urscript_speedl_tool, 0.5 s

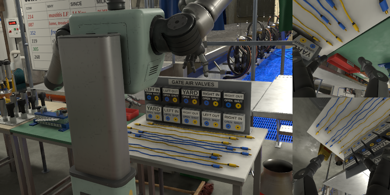R 231 274 1389, 14 99 8, -37 -2 93, 82, tips 0 -55 145, 23 103 129, 0 44 145, -23 103 129. L -171 514 1663, 6 88 47, -98 15 -16, 81, tips 0 55 145, 23 -103 129, 0 -44 145, -23 -103 129. Base. Camera 668, -2 27 96, 100 6 0

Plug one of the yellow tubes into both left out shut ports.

speedl(in_tool([-0.073, -0.002, 0.215, 0.13, -0.20, 0.76]), a=5) # right
rq_move(160) # right
set_thumb([0.000, 0.025, -0.019]) # right
set_index([0.000, 0.000, 0.000]) # right
set_middle([0.000, -0.034, -0.021]) # right
set_ring([0.000, 0.000, 0.000]) # right
speedl(in_tool([0.007, -0.038, 0.078, -0.34, 0.00, -0.69]), a=5) # left
rq_move(161) # left
set_thumb([0.000, -0.026, -0.018]) # left
set_index([0.000, 0.000, 0.000]) # left
set_middle([0.000, 0.035, -0.020]) # left
set_ring([0.000, 0.000, 0.000]) # left
set_base([0.000, 0.000, 0.000])
